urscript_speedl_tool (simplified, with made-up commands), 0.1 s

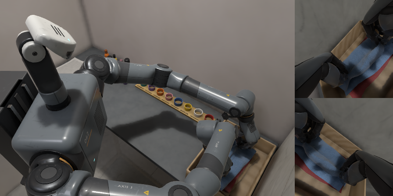R 243 855 419, -13 98 14, 70 19 -69, 0, tips 18 42 122, 24 58 125, 6 59 125, -13 50 121. L 371 856 526, -13 98 15, -54 -19 82, 0, tips 17 -44 121, 24 -56 125, 6 -55 125, -13 -49 121. Base. Camera 933, -3 72 69, 100 4 0

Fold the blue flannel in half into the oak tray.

right: speedl(in_tool([-0.007, 0.006, -0.015, 0.15, 0.02, 0.01]), a=5)
right: rq_move(255)
right: set_thumb([0.000, 0.000, 0.000])
right: set_index([0.000, 0.000, 0.000])
right: set_middle([0.000, 0.000, 0.000])
right: set_ring([0.000, 0.000, 0.000])
left: speedl(in_tool([-0.002, 0.000, -0.012, -0.22, 0.04, -0.03]), a=5)
left: rq_move(255)
left: set_thumb([0.000, 0.000, 0.000])
left: set_index([0.000, 0.000, 0.000])
left: set_middle([0.000, 0.000, 0.000])
left: set_ring([0.000, 0.000, 0.000])
set_base([0.000, 0.000, 0.00])
